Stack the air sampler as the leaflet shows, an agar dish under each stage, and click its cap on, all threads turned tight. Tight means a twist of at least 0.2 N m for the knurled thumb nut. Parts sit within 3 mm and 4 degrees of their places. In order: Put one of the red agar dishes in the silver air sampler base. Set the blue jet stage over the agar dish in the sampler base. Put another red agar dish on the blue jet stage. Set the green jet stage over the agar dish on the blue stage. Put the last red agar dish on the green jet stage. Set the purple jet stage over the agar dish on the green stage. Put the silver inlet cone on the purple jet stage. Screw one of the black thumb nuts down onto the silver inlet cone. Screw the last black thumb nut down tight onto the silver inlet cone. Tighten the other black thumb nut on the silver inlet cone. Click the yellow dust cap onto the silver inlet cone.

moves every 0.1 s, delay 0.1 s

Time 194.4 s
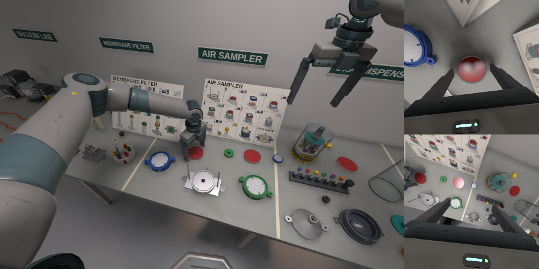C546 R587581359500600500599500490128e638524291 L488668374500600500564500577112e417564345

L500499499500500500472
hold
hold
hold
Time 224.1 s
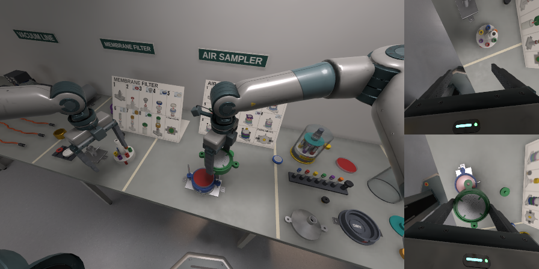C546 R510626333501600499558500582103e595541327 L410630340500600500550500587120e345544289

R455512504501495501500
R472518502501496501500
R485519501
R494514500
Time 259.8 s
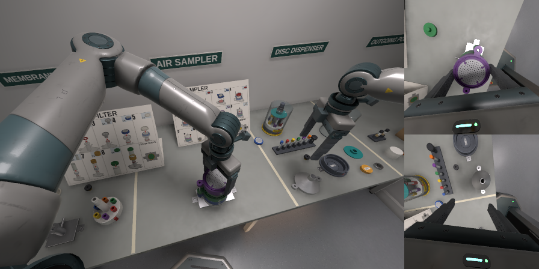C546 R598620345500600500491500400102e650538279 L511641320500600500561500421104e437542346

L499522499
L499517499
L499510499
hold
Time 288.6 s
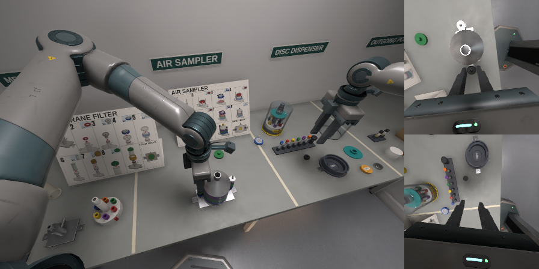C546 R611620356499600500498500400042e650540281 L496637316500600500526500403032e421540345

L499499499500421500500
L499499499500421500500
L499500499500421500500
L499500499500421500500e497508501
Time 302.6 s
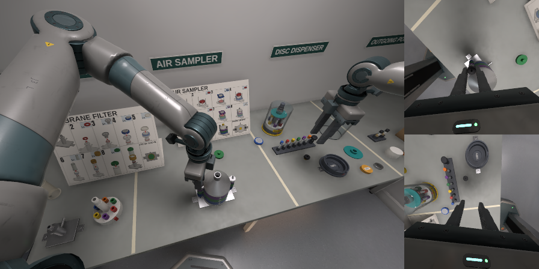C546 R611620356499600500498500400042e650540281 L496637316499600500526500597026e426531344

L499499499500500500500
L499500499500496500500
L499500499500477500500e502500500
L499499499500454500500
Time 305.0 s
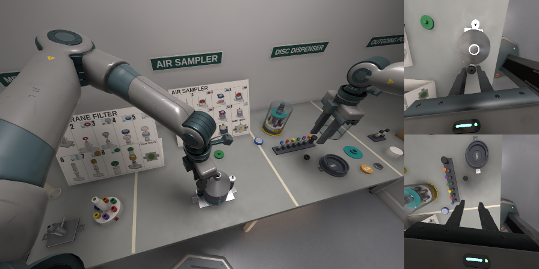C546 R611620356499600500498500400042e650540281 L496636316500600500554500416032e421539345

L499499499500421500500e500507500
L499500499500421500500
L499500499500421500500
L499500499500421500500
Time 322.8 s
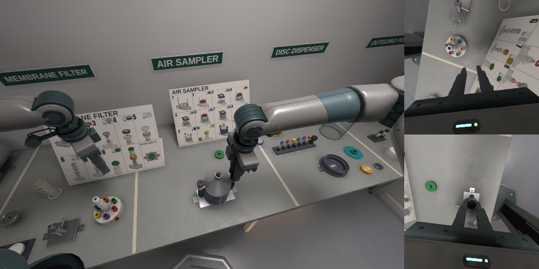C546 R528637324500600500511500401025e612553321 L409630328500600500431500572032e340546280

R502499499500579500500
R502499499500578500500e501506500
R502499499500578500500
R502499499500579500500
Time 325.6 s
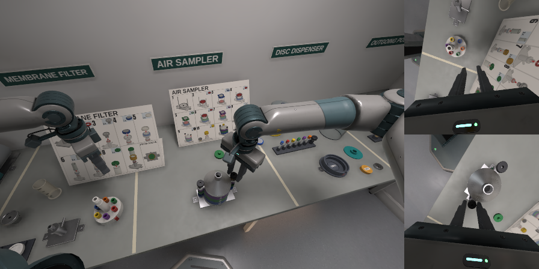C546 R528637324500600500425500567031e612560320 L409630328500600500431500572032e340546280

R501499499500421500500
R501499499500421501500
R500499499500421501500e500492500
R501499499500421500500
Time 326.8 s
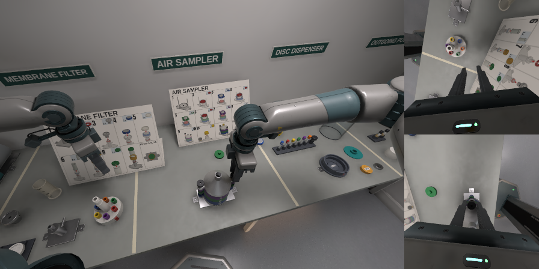C546 R528637324500600500519500402031e611553321 L409630328500600500431500572032e340546280

R501500499500422500500
R501499499500421500500
R501499499500421500500
R501499499500421500500
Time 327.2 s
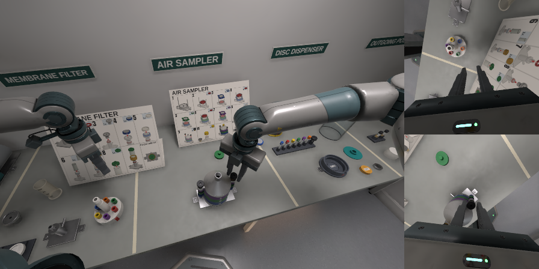C546 R528638324500600500585500448031e611551321 L409631328500600500431500572032e340547280

R501499499500421500500e497492501
R501499499500421500500
R500499499500421500500
R500499499500421500500
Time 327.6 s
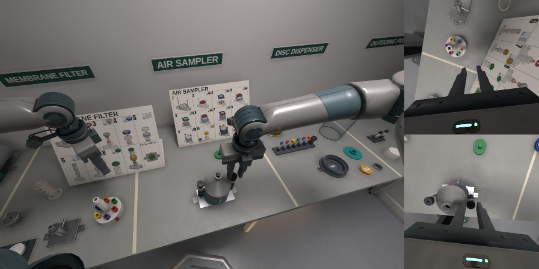C546 R528638324500600500596500528031e610549321 L409631328500600500431500572032e340547280

R501499499500421500500
R501499499500425500500e499494500
R501500498500444500500
hold
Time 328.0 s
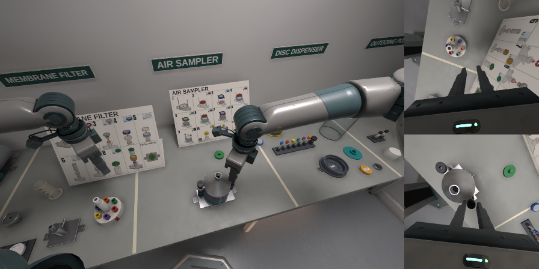C546 R528638324500600500544500590031e610548322 L409631328500600500431500572032e340547280

hold
R501499499
hold
hold
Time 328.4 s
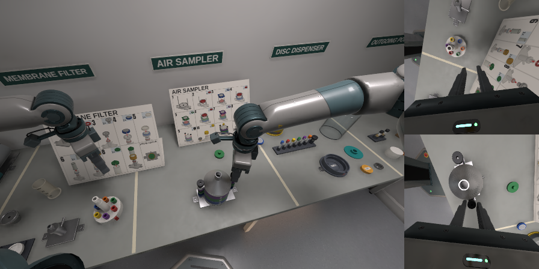C546 R528636324500600500517500599031e610545322 L409629328500600500431500572032e340546280

R500499500
R499499500500500500481
hold
hold
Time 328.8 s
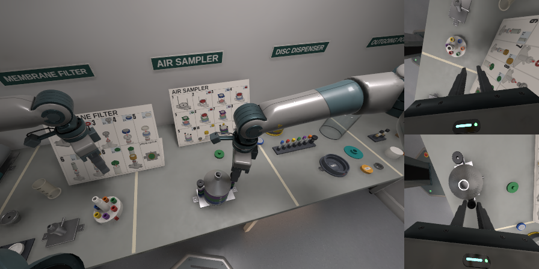C546 R528636324500600500517500599025e609545322 L409629328500600500431500572032e340546280

hold
R500499499500504500500
R500499499500523500500
R500499499500545500500
R500499499500564500500e502504500
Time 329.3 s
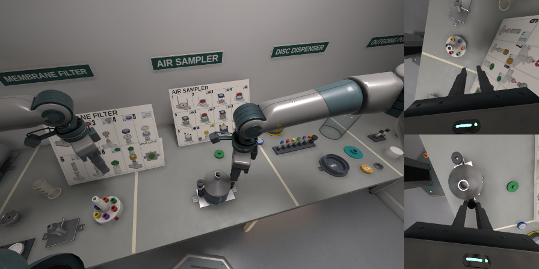C546 R528636324501600500522500598025e609546322 L409629328500600500431500572032e340546280

R500499500501574500500
R500499500501578500500
R500499500501579500500e501506500
R500499500501579500500
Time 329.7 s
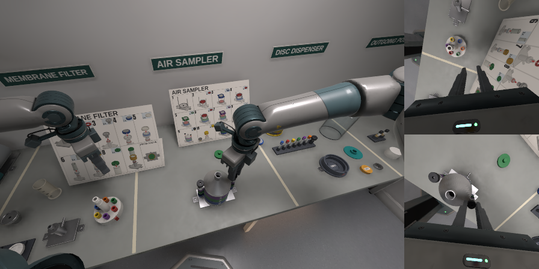C546 R528637324501600499579500561025e609548322 L409630328500600500431500572032e340547280

R501499500501579500500
R501499500500579500500e502506499
R501499500500579500500
R501499500500580500500
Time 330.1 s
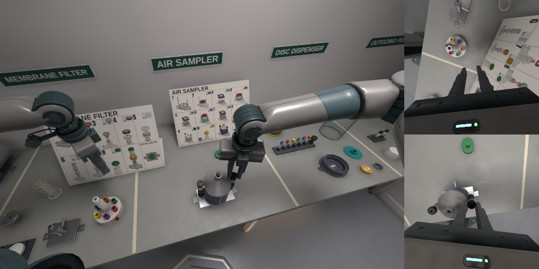C546 R528637324500600499598500483025e610550322 L409630328500600500431500572032e340547280

R501499500500580500500e502506499
R501499500500580500500
R501499500500579500500
R501499500500579500500
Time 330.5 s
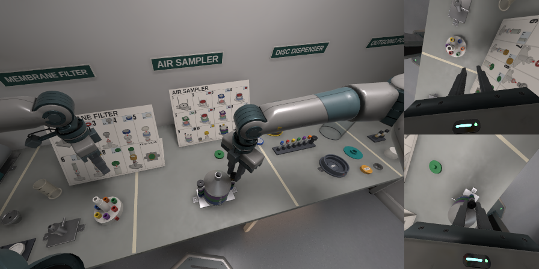C546 R528637324499600500553500415025e611552321 L409630328500600500431500572032e340546280

R501499500500579500500e499508500
R502499499500579500500
R502499499500579500500e500504500
R502499499500579500500
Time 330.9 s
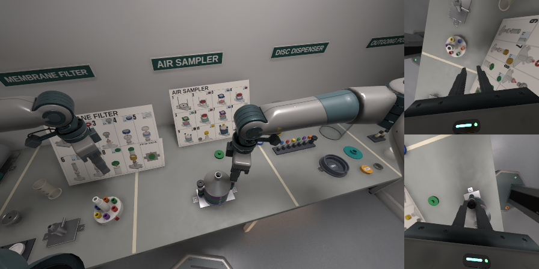C546 R528637324499600500473500404025e612554321 L409630328500600500431500572032e340546280

R501499499500579500500
R501499499500579500500
R501499499499579500500e500507500
R501499499499579500500
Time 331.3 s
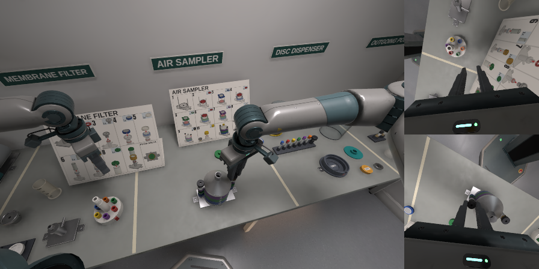C546 R528637324500600501411500455025e612556321 L409630328500600500431500572032e340546280

R501499499500579500500
R501499499500579500500
R501498499500579500500e502508499
R501498499500579500500
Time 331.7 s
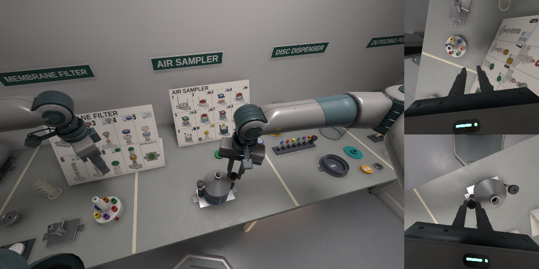C546 R528637324500600500407500536025e612559321 L409630328500600500431500572032e340546280

R501498499500575500500
R500498499500556500500
hold
R500498499500515500500
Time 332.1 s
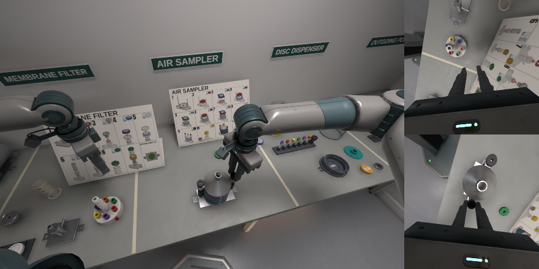C546 R528637324500600500459500591025e612562320 L409630328500600500431500572032e340546280

hold
hold
hold
hold
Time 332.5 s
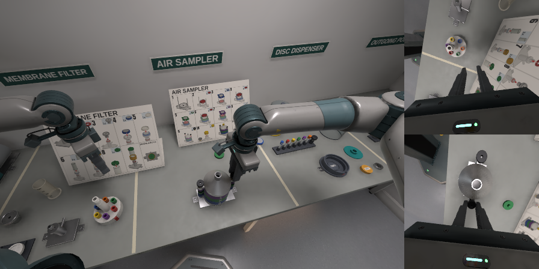C546 R528637324500600500471500596025e612562320 L409630328500600500431500572032e340546280

R500498499500499500510
R500498499500499500506
hold
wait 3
R501500499500496500500
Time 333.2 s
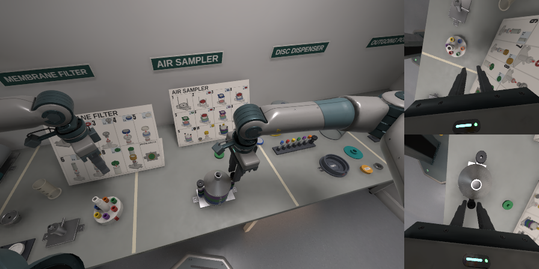C546 R528637324500600500471500596031e612562320 L409630328500600500431500572032e340546280

R502500499500477500500e501495500
R502500499500455500500
R501499499500436500500
R500499498500427500500e500492501
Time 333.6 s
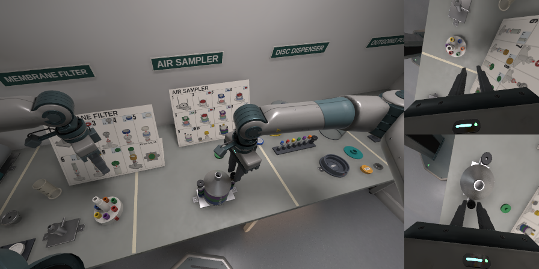C546 R528637324500600500455500589031e612561320 L409630328500600500431500572032e340546280

R500499499500423500500
R501499499500421500500e499491501
R501499499500421500500
R501499499500421500500e499491501
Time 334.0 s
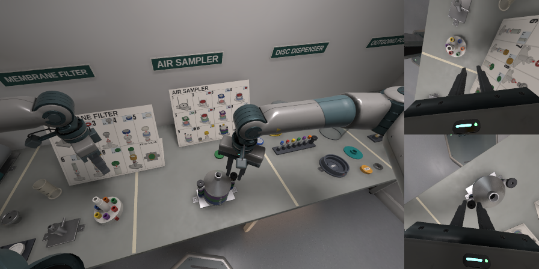C546 R528637324500600500405500531031e612559321 L409630328500600500431500572032e340546280

R501499498500421501500
R501499499500421501500e500490500
R501499499500421500500
R500499499500421500500
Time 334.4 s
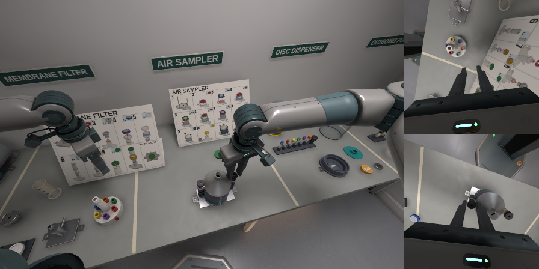C546 R528637324500600500413500450031e612556321 L409630328500600500431500572032e340546280

R500500499500421500500
R501500499500421500500e498492501
R501499499500421500500
R501499499500421500500
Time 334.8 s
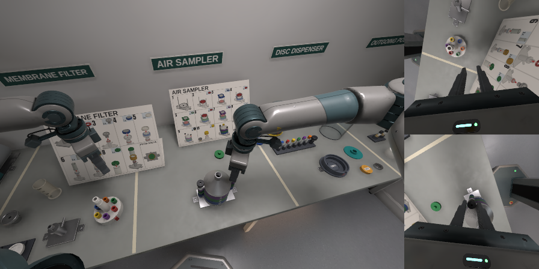C546 R528637324500600500468500405031e611554321 L409630328500600500431500572032e340546280

R501499498500421500500
R501500498500421500500e498493501
R501499499500421500500
R501499499500421500500
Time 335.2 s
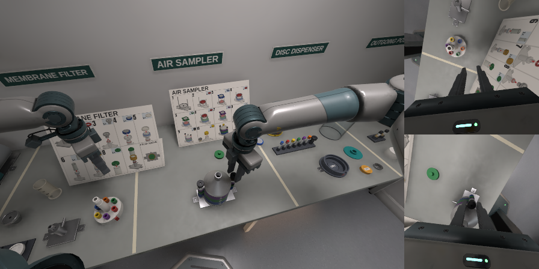C546 R528637324500600500558500418031e611552321 L409630328500600500431500572032e340547280

R501499499500421500500
R501499499500421500500e499494500
R501499499500421500500 Le500502501
R501499499500421500500
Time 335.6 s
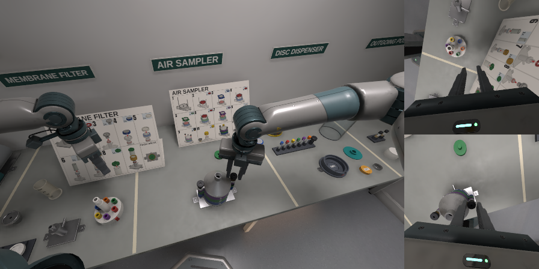C546 R528638324500600500597500478031e610550322 L409631328500600500431500572032e340547280

R500498499500421500500
R501500499500421500500
R501500499500421500500e496495501
R501500499500425500500
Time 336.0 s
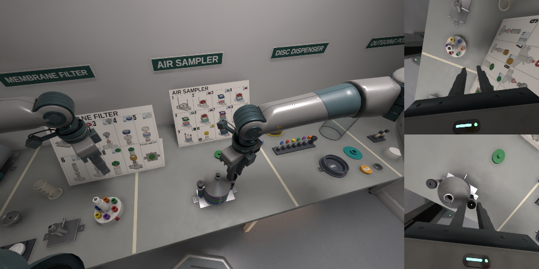C546 R528637324500600500576500565031e610548322 L409630328500600500431500572032e340547280

R501499499500444500500
hold
R501499499500485500500
hold
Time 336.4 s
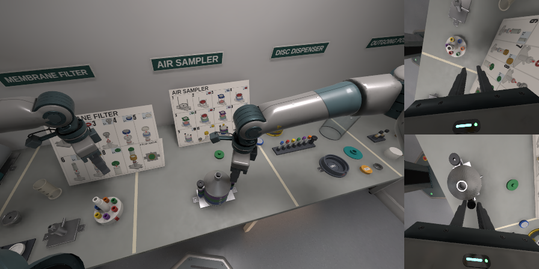C546 R528637324500600500520500598031e609546322 L409630328500600500431500572032e340547280

hold
hold
hold
R501499499500500500481
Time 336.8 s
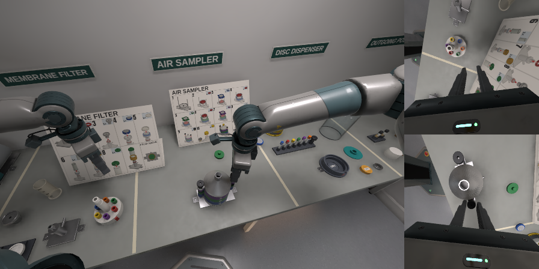C546 R528637324500600500515500599031e609546322 L409630328500600500431500572032e340547280

hold
hold
hold
R501499499501504500500
R501499499501524500500
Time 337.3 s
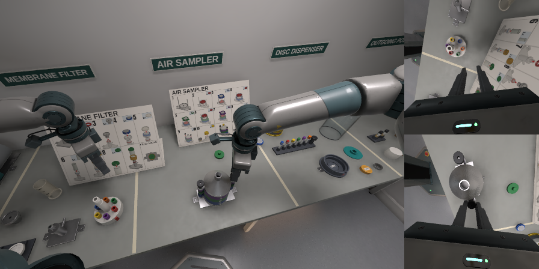C546 R528637324500600499515501599025e609546322 L409630328500600500431500572032e340547280

R501499499501546500500e500503500
R501499499501564500500
R501499499501573500500
R501499499500577500500e502505499
